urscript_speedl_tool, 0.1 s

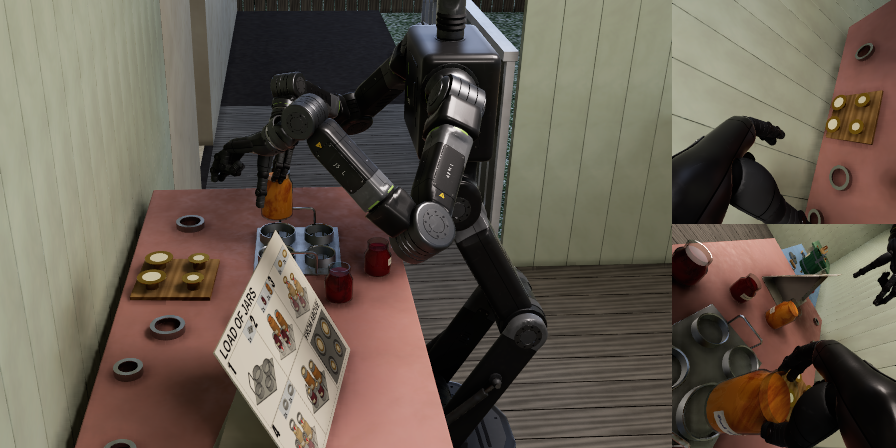R -139 841 1984, -29 95 -14, 14 -10 -98, 58, tips 15 11 124, 24 84 125, 7 83 125, -10 43 56, -22 42 51. L -183 696 1563, -32 94 -11, 74 18 -65, 96, tips 15 12 123, 23 -106 124, 6 -106 125, -10 -40 66, -21 -39 60. Base. Camera 1026, 0 44 90, 100 -1 0

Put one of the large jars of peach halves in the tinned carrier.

speedl(in_tool([0.027, -0.002, 0.067, 0.05, 0.00, 0.11]), a=5) # right
rq_move(142) # right
set_thumb([0.000, 0.000, 0.000]) # right
set_index([0.000, 0.000, 0.000]) # right
set_middle([0.000, 0.000, 0.000]) # right
set_ring([0.000, 0.000, 0.000]) # right
set_little([0.000, 0.000, 0.000]) # right
speedl(in_tool([0.000, 0.000, 0.000, 0.00, 0.00, 0.00]), a=5) # left
rq_move(0) # left
set_thumb([0.000, 0.000, 0.000]) # left
set_index([0.000, 0.000, 0.000]) # left
set_middle([0.000, 0.000, 0.000]) # left
set_ring([0.000, 0.000, 0.000]) # left
set_little([0.000, 0.000, 0.000]) # left
set_base([0.000, 0.000, 0.00])
